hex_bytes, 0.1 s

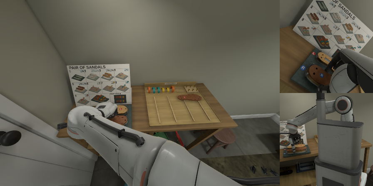R -199 536 277, 2 100 1, -4 -1 100, 29, tips 22 32 177, 22 100 178, 9 64 89, -15 60 80, -31 60 72. Base. Head 43 46. Camera 1389, 0 72 69, 100 0 0

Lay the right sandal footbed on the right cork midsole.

800800800800800800C808057F48017FE817801800800800800800800800800800800800800800800
